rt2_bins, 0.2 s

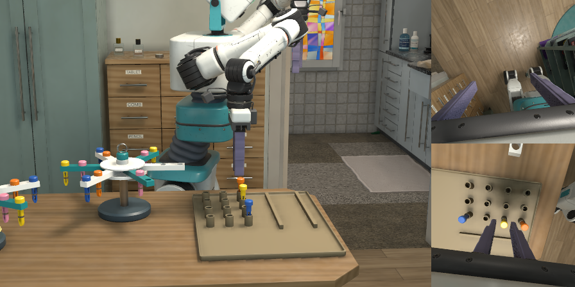R 227 -510 118, 0 -1 -100, -25 97 0, 33. L 320 190 292, 0 0 -100, 0 -100 0, 128. Base. Camera 495 -2139 620, -19 95 -25, 98 20 0

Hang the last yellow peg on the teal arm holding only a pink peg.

0 135 133 121 127 128 132 188 128 128 128 128 128 128 0 128 128 128
